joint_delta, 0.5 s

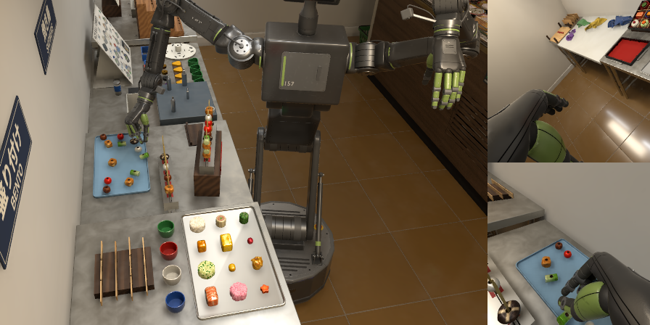R joints 48 128 -114 115 93 16 38, 160 -574 107, 32 26 -91, 65 -76 1, 0, tips 15 38 125, 17 53 126, 6 43 74, -10 40 66, -21 39 60. L joints 132 51 -87 85 92 -97 34, 482 289 553, 0 0 -100, -100 0 0, 96, tips 15 12 123, 21 -106 124, 4 -106 125, -13 -107 122, -28 -104 102. Torso joints 465. Base. Camera 1566 -160 1161, -78 -2 -63, -5 100 3

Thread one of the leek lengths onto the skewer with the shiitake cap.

R358471593531721527161526t500481500i499521499m500500500r500500500l501500500 B500500500
